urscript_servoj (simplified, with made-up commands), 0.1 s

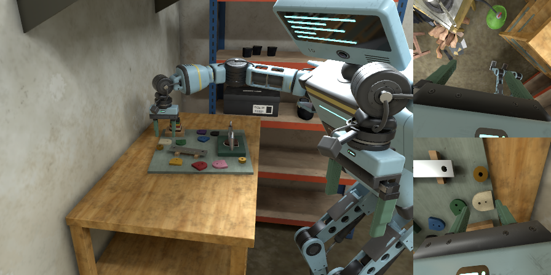R joints 130 41 -108 53 -78 84 118, 651 -428 54, 0 0 -100, 95 -31 0, 58. L joints 15 116 34 106 118 -95 29, 429 418 244, 0 0 -100, 0 -100 0, 110. Torso joints 330. Base. Camera 786 801 575, -23 -89 -40, -97 25 0
right: servoj([2.2726, 0.7231, -1.8850, 0.9229, -1.3547, 1.4583, 2.0542])
right: rq_move(120)
left: servoj([0.2550, 2.0292, 0.5867, 1.8543, 2.0582, -1.6644, 0.5113])
left: rq_move(0)
set_torso([0.330])
set_base([0.000, 0.000, 0.0000])

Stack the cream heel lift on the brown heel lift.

right: servoj([2.2599, 0.7224, -1.8850, 0.9210, -1.3564, 1.4464, 2.0527])
left: servoj([0.2543, 2.0300, 0.5869, 1.8540, 2.0585, -1.6640, 0.5113])
